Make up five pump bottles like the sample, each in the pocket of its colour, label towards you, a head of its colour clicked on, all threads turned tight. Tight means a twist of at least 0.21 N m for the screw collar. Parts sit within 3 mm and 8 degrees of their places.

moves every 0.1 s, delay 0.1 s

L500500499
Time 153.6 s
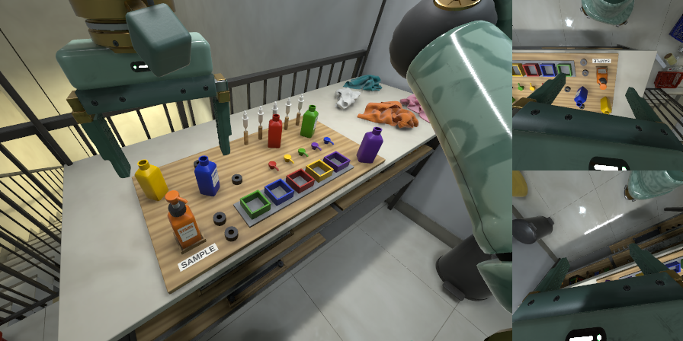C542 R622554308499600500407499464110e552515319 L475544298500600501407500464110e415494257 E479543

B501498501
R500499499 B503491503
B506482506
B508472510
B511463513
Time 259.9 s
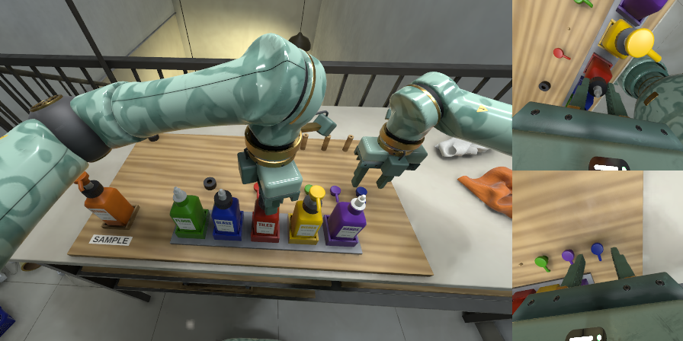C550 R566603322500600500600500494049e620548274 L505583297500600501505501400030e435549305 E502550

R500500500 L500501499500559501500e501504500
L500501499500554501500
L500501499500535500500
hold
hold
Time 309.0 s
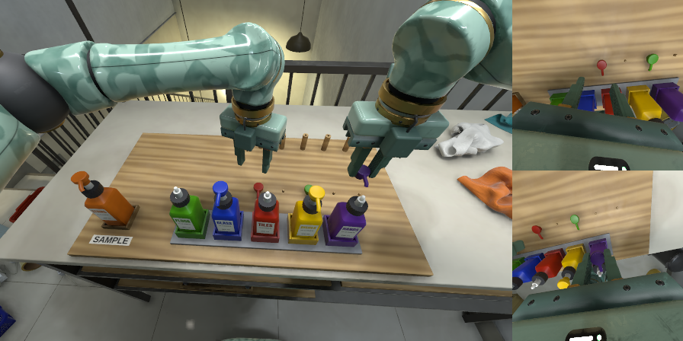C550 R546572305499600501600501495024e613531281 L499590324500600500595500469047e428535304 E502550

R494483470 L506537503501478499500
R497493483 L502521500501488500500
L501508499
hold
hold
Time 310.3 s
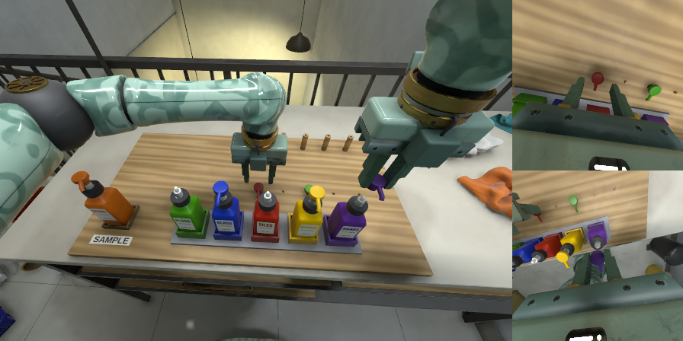C550 R544566295499600500600501495024e613527280 L501603325500600501600500495047e431543305 E502550

R499517500
R500518500
R500513500
R500510499
R500509499
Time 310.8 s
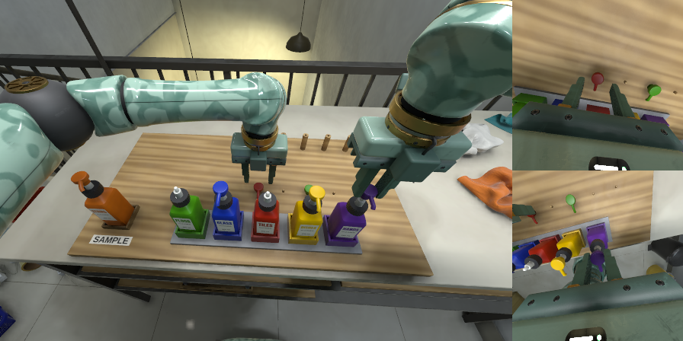C550 R544573295499600500600501494024e614531280 L501603325500600501600500495047e431543305 E502550

R500510499
R500511500
R500512500
R501513499
R501511499
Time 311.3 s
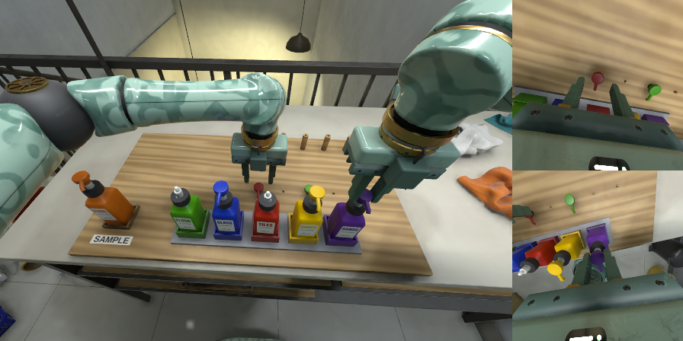C550 R544576296499600500600501494024e614533280 L501603325500600501600500495047e431543305 E502550

R500511499
hold
R501509499
R501505499
R501501499
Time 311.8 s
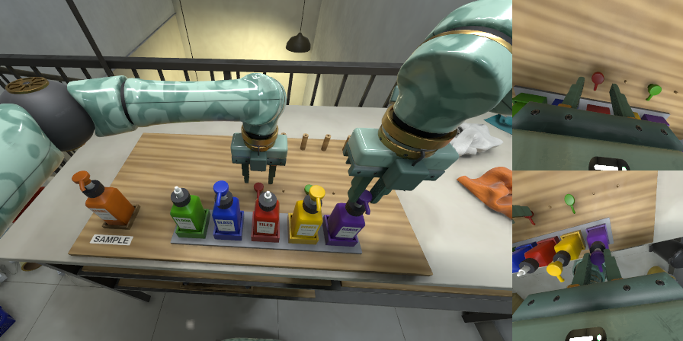C550 R544576296499600501600501494024e614534280 L501603325500600501600500495047e431543305 E502550

R501497499
R500495499
R500496499
hold
hold
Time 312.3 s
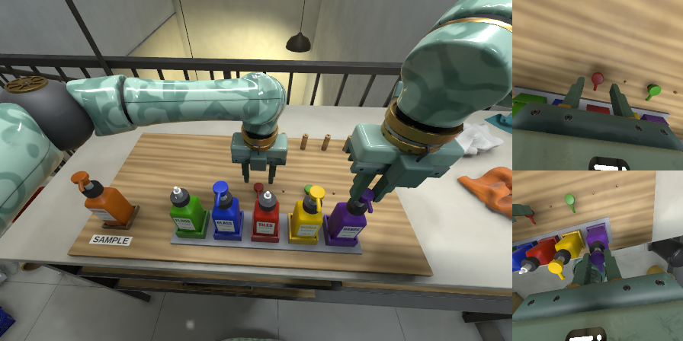C550 R544575295499600500600501494024e614532280 L501603325500600501600500495047e431543305 E502550

R500499500
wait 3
R500500499 L500512499
R500501499500500500518 L500524499500500500490
L500524500
R500500500 L500515500
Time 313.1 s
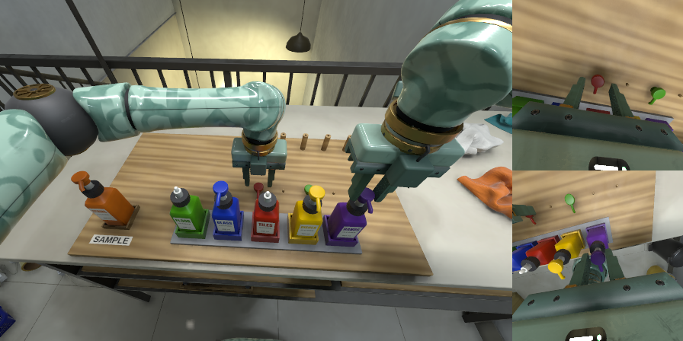C550 R544575295499600500600501494042e614533280 L501609325500600500600500495037e432548305 E502550

hold
R500496499 L500502500500500500475
R500488499 L500500500
R502480500500500500505
R513476503
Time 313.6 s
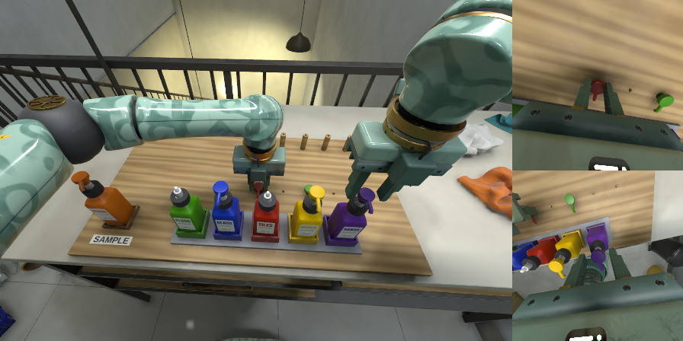C550 R544572295499600500600501494042e614530280 L501612325500600500600500495023e432549304 E502550

R527475506500500500507 L500499499
R540479509 L500493499
R548484511500500499505 L500485499
R551489512 L500472498
R552492512500500500505 L500461494
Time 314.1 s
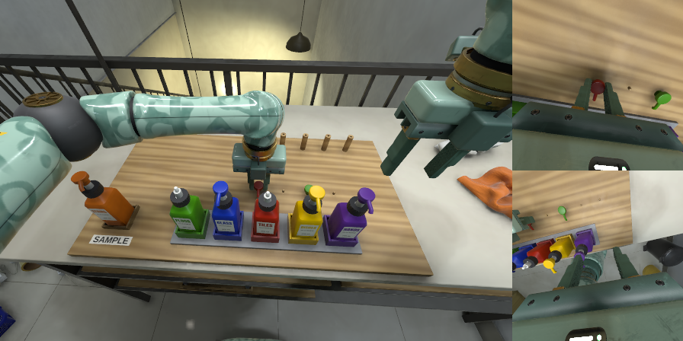C550 R560562299499600500600501494055e622526268 L501609325500600500600500495023e431547305 E502550

R553494512 L502451487
R554496512 L503446480500500500500
R554498512 L503445473
R552501512 L504448467
R542505510 L504452461
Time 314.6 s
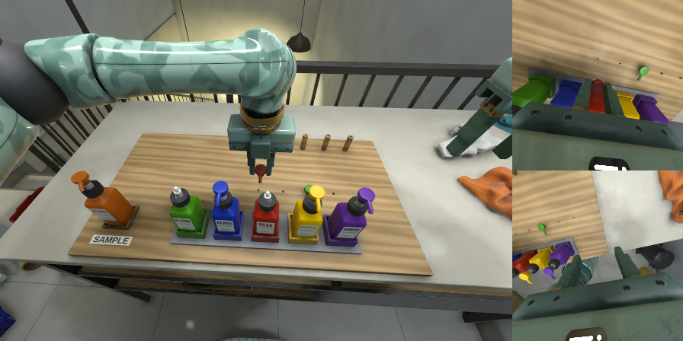C550 R590559306498600500600502494060e632527251 L502582315500600502600500495023e430525303 E502550

R531508507 L505457459
R516506504 L504469463
L503483470
R500500500 L502494482
L501498493
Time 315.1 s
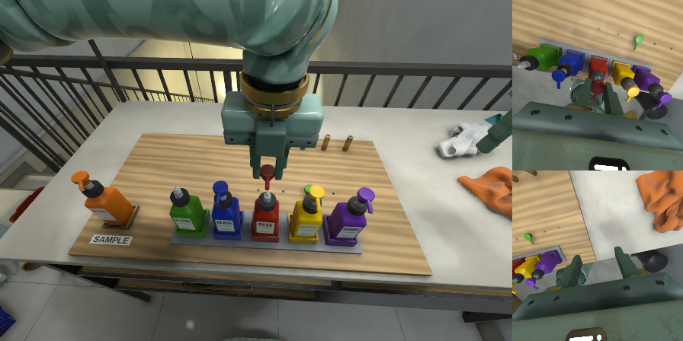C550 R601561309498600500600502494060e633529248 L504566298500600501600500495023e432512300 E502550

hold
hold
hold
L500509499
L499517499
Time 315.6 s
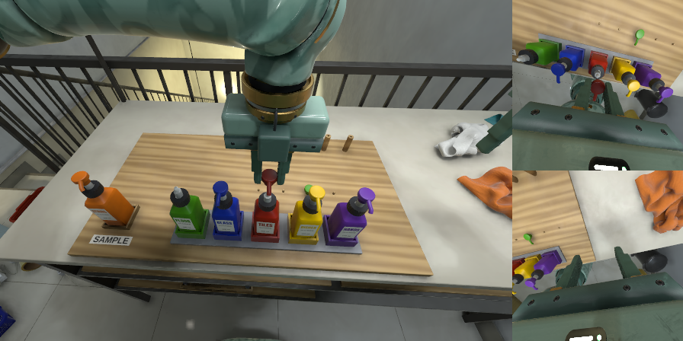C550 R601561309499600500600501494060e633529248 L505566297500600501600500495023e432512300 E502550

L499518500
L499514500
L500511499
L500509499
L500510500
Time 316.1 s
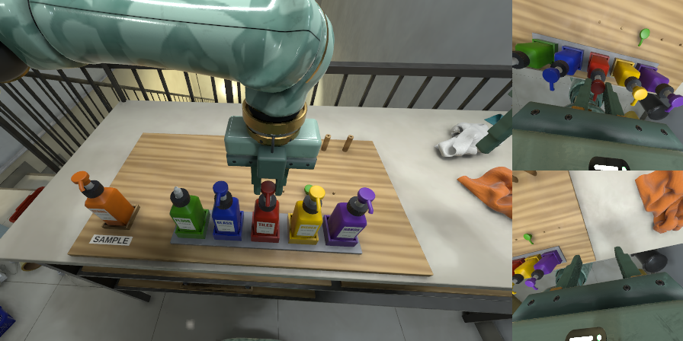C550 R601561309499600501600501494060e633529248 L504574297500600501600500495023e432517302 E502550

L500512500
L499513499
L499514499
L500512500
hold
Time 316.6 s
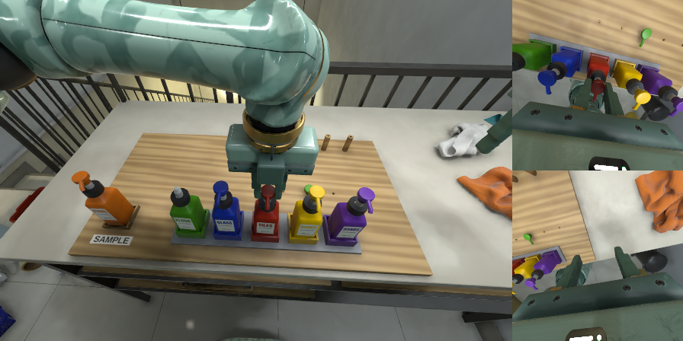C550 R601562309499600501600501494060e633529249 L505576297500600501600500495023e432519302 E502550

L499511500
L499510500
L499506499
L499501499
L499498500
R500499500 L500496500
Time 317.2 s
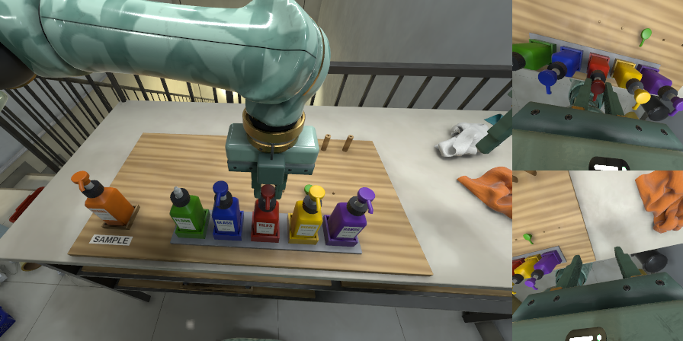C550 R601562309499600500600501494060e633529248 L504576297500600501600500495023e432519302 E502550

L500496499
hold
hold
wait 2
L500500500
L500501500500500500518
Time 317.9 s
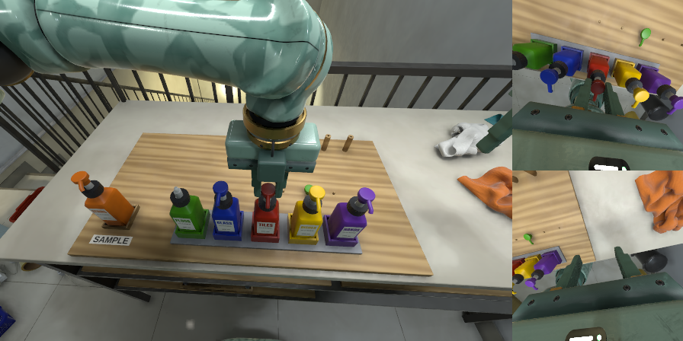C550 R601561309499600500600501494060e633528248 L504575297500600501600500495023e432518302 E502550

hold
hold
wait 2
L499499499
L499496499
L500488499
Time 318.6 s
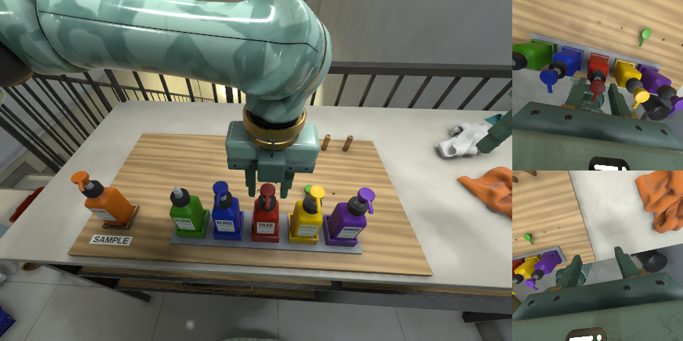C550 R601561309499600500600501494060e633529248 L504575297500600501600500495041e432518302 E502550

L502482501500500500503
L511483510
L522491520
L531511527
L535531530500500500504
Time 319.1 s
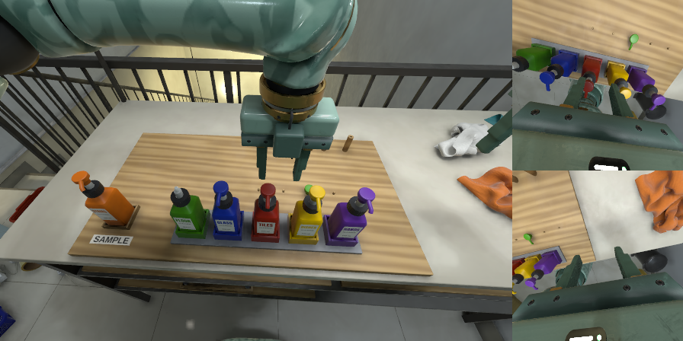C550 R601561309499600500600501494060e633529248 L512570304500600500600500495044e440517302 E502550

L534543531
L533547530
L531549528
L529549525
L523542519
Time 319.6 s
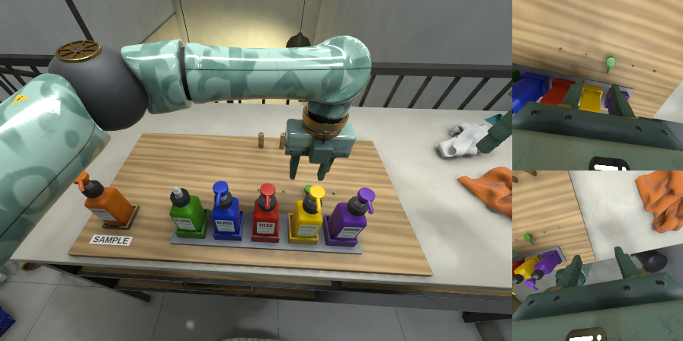C550 R601561309499600500600501494060e633529248 L529594319499600499600501495048e459537303 E502550

L516533513
L508518507
L502507502
hold
hold
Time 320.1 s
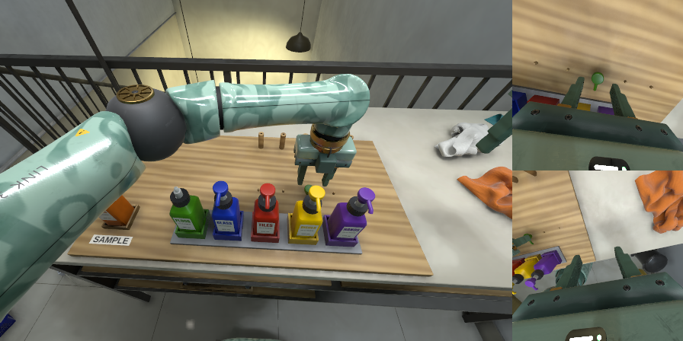C550 R601561309499600500600501494060e633528248 L533603323500600500600500495048e464543301 E502550

hold
L500512500
L500523500500500500489
L500523500
L500515500
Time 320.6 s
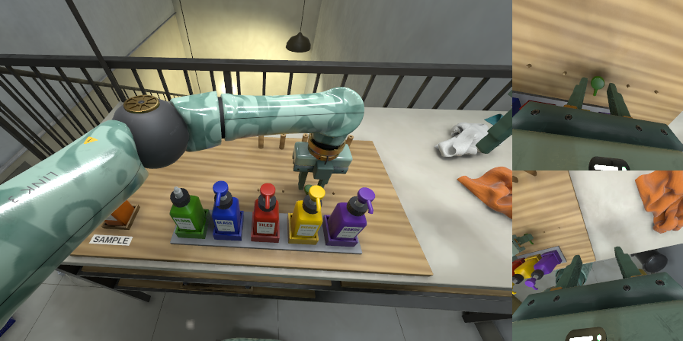C550 R601561309499600500600501494060e633529248 L533609323500600500600500495037e464547301 E502550

L500507499
L500502499501500500475
hold
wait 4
L499499500
L499493500
